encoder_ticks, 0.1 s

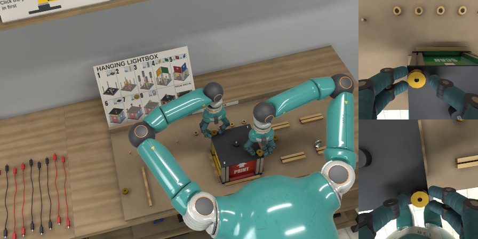R joints 134 57 -71 129 -64 89 19, 327 -56 164, 1 0 -100, -11 -99 0, 28, tips 0 -23 145, 12 22 147, -12 22 147. L joints 130 58 -76 105 -71 94 -16, 466 81 164, 0 0 -100, -5 -100 0, 29, tips 0 23 145, 12 -23 147, -12 -22 147. Torso joints 362. Base. Camera -558 350 1549, 63 -8 -77, -22 -97 -8
3574,2694,1243,3515,1318,3063,2266,28,0,-23,145,12,22,147,-12,22,147,3526,2711,1182,3244,1245,3112,1862,29,0,23,145,12,-23,147,-12,-22,147,362,0,0,2048

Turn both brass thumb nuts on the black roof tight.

3540,2685,1286,3516,1309,3092,1957,28,0,-23,145,12,22,147,-12,23,147,3549,2716,1153,3243,1256,3094,2190,28,0,23,145,12,-23,147,-12,-22,147,361,0,0,2048
